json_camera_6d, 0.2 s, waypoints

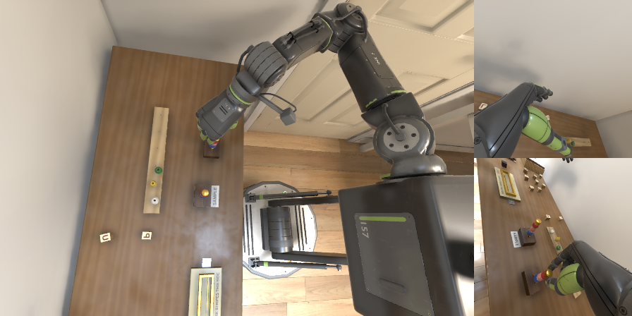R -55 -53 585, -22 22 95, -72 62 -31, 4, tips 13 33 125, 17 59 126, 7 45 70, -9 41 62, -22 41 56. L -186 293 313, -10 -86 50, 99 -11 0, 96, tips 15 12 123, 21 -106 124, 4 -106 125, -13 -107 122, -28 -104 102. Camera 662, 21 -23 -95
{"right": {"position": [-0.055, -0.053, 0.585], "rotation": [0.661, 0.750, -0.023, -0.717, 0.622, -0.315], "gripper": 0.004, "thumb": [0.013, 0.033, 0.125], "index": [0.017, 0.059, 0.126], "middle": [0.007, 0.045, 0.070], "ring": [-0.009, 0.041, 0.062], "little": [-0.022, 0.041, 0.056]}, "left": {"position": [-0.186, 0.293, 0.313], "rotation": [-0.054, -0.494, -0.868, 0.993, -0.114, 0.003], "gripper": 0.096, "thumb": [0.015, 0.012, 0.123], "index": [0.021, -0.106, 0.124], "middle": [0.004, -0.106, 0.125], "ring": [-0.013, -0.107, 0.122], "little": [-0.028, -0.104, 0.102]}}

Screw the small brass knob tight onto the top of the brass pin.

{"right": {"position": [-0.055, -0.053, 0.585], "rotation": [0.660, 0.751, -0.023, -0.717, 0.622, -0.315], "gripper": 0.001, "thumb": [0.017, 0.033, 0.125], "index": [0.016, 0.059, 0.126], "middle": [0.007, 0.045, 0.070], "ring": [-0.009, 0.041, 0.063], "little": [-0.022, 0.041, 0.056]}, "left": {"position": [-0.186, 0.294, 0.313], "rotation": [-0.053, -0.494, -0.868, 0.993, -0.114, 0.004], "gripper": 0.096, "thumb": [0.015, 0.012, 0.123], "index": [0.021, -0.106, 0.124], "middle": [0.004, -0.106, 0.125], "ring": [-0.013, -0.107, 0.122], "little": [-0.028, -0.104, 0.102]}}
